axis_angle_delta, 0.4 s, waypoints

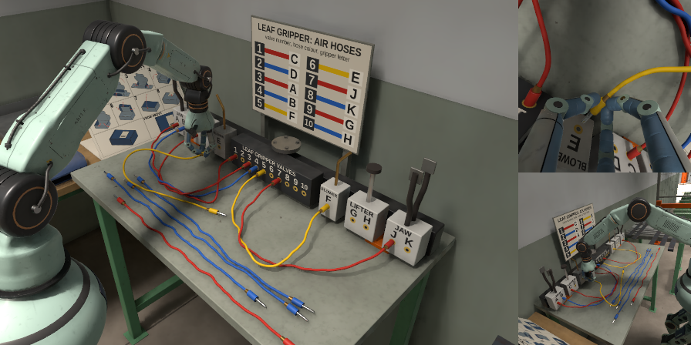R 566 208 60, -1 -1 -100, -15 99 0, 7, tips 0 -15 145, 6 7 142, -6 7 142. Base. Camera -135 -771 752, 59 60 -54, 71 -70 0

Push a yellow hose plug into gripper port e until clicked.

position: 0.3 0.0 -0.4; rotation: -0.02 -0.98 0.22 0.4; gripper: 0.0; thumb: 0.0 1.2 -0.6; index: -0.7 -0.8 -0.5; middle: 0.8 -0.8 -0.5
base: 0.0 0.0 0.0
